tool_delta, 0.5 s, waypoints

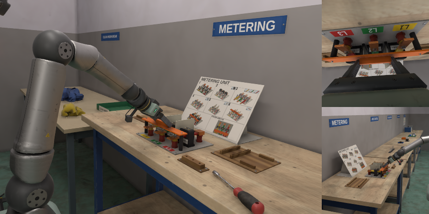R 19 290 1066, 61 66 44, -59 -1 81, 89. Base. Camera 385, 1 21 98, 100 -4 0

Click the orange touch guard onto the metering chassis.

R507500506500499500490
